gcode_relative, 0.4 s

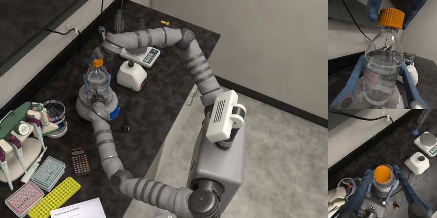R 659 -338 339, 43 -38 -82, -66 -75 1, 67. L 658 -337 216, 36 -93 -5, -93 -36 0, 104. Camera 234 866 1478, 3 -66 -75, -97 -22 15

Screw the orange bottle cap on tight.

T1 G91 G1 X-0.3 Y1.6 Z-0.1 A-0.3 B-0.3 C33.8 S66.9
T2 G91 G1 X0.0 Y0.1 Z0.0 A0.0 B0.0 C0.0 S85.0
